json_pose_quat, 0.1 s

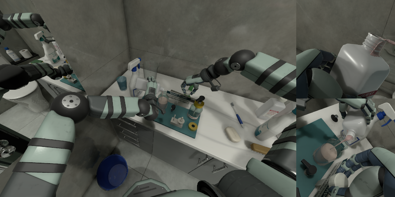R 507 -318 181, 0 -1 -100, 64 77 -1, 22, tips 13 20 104, 20 54 105, 6 56 105, -9 36 47. L 598 -128 177, 85 4 -53, -50 39 -77, 58, tips 14 -4 104, 17 -76 105, 3 -75 105, -11 -75 102. Base. Head -12 48. Camera 132 -19 606, 65 -14 -75, -21 -98 0
{"right": {"position": [0.507, -0.318, 0.181], "rotation": [0.002, 0.338, 0.941, -0.007], "gripper": 0.022, "thumb": [0.013, 0.020, 0.104], "index": [0.020, 0.054, 0.105], "middle": [0.006, 0.056, 0.105], "ring": [-0.009, 0.036, 0.047]}, "left": {"position": [0.598, -0.128, 0.177], "rotation": [0.415, -0.491, 0.724, -0.251], "gripper": 0.058, "thumb": [0.014, -0.004, 0.104], "index": [0.017, -0.076, 0.105], "middle": [0.003, -0.075, 0.105], "ring": [-0.011, -0.075, 0.102]}, "base": [0.000, 0.000, 0.000], "head": [-0.208, 0.839]}

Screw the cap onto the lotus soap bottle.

{"right": {"gripper": 0.007, "thumb": [0.014, 0.038, 0.099], "index": [0.020, 0.047, 0.104], "middle": [0.005, 0.045, 0.100]}, "left": {"position": [0.597, -0.128, 0.178], "gripper": 0.044, "thumb": [0.015, -0.034, 0.100], "index": [0.017, -0.060, 0.104], "middle": [0.003, -0.066, 0.104], "ring": [-0.010, -0.071, 0.102]}}
